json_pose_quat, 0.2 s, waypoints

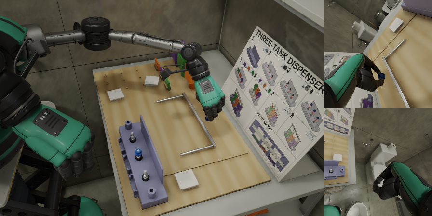R 312 -237 321, 0 1 -100, 90 -44 -1, 0, tips 16 37 123, 18 48 125, 7 44 68, -10 41 61, -22 40 55. L 663 93 77, 25 5 -97, -17 99 1, 4, tips 15 -32 124, 16 -58 126, 6 -44 68, -10 -41 61, -21 -40 55. Base. Camera 413 -546 729, 10 73 -68, 99 -14 0
{"right": {"position": [0.312, -0.237, 0.321], "rotation": [0.004, -0.847, -0.531, 0.000], "gripper": 0.000, "thumb": [0.016, 0.037, 0.123], "index": [0.018, 0.048, 0.125], "middle": [0.007, 0.044, 0.068], "ring": [-0.010, 0.041, 0.061], "little": [-0.022, 0.040, 0.055]}, "left": {"position": [0.663, 0.093, 0.077], "rotation": [0.129, -0.085, 0.988, 0.015], "gripper": 0.004, "thumb": [0.015, -0.032, 0.124], "index": [0.016, -0.058, 0.126], "middle": [0.006, -0.044, 0.068], "ring": [-0.010, -0.041, 0.061], "little": [-0.021, -0.040, 0.055]}, "base": [0.000, 0.000, 0.000]}

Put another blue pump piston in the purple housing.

{"right": {"rotation": [0.006, -0.848, -0.530, -0.005], "thumb": [0.016, 0.039, 0.122], "index": [0.017, 0.050, 0.125], "middle": [0.007, 0.044, 0.069], "ring": [-0.010, 0.040, 0.062], "little": [-0.021, 0.040, 0.055]}, "left": {"position": [0.621, 0.060, 0.097], "rotation": [0.123, -0.078, 0.989, 0.013], "gripper": 0.000, "thumb": [0.016, -0.038, 0.123], "index": [0.016, -0.054, 0.124], "ring": [-0.010, -0.040, 0.060], "little": [-0.021, -0.040, 0.054]}}
